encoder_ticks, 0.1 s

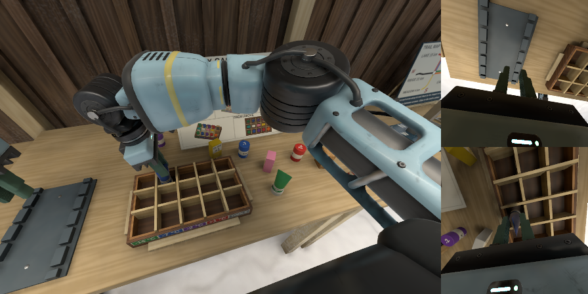R joints 135 -7 -102 69 -75 94 -17, 507 56 86, -1 -21 -98, -100 0 1, 22. L joints 135 62 -89 111 101 -100 -130, 467 320 147, 0 0 -100, 0 -100 0, 22. Torso joints 343. Base. Head -16 45. Camera 214 -22 426, 68 -19 -71, -27 -96 0
3581,1973,883,2837,1190,3115,1856,22,3586,2757,1033,3316,3195,915,569,22,343,0,0,2048,1871,2559

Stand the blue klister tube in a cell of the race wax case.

3585,1965,884,2839,1182,3110,1850,22,3586,2757,1033,3316,3195,915,569,22,343,0,0,2048,1871,2559
